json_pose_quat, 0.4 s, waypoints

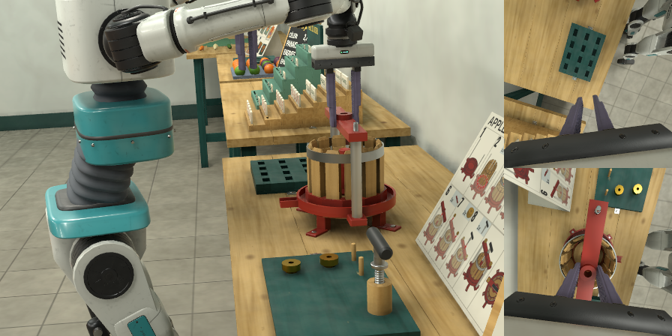R 508 -120 230, 1 0 -100, -97 24 -1, 38. L 451 400 303, 0 0 -100, -97 -23 0, 25. Base. Camera -140 -1562 554, 28 93 -26, 95 -30 -5
{"right": {"position": [0.508, -0.120, 0.230], "rotation": [0.001, -0.618, 0.786, -0.003], "gripper": 0.038}, "left": {"position": [0.451, 0.400, 0.303], "rotation": [0.001, -0.785, 0.620, 0.000], "gripper": 0.025}, "base": [0.000, 0.000, 0.000]}

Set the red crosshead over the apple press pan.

{"right": {"position": [0.508, -0.120, 0.229], "gripper": 0.056}, "left": {"position": [0.450, 0.400, 0.304]}}
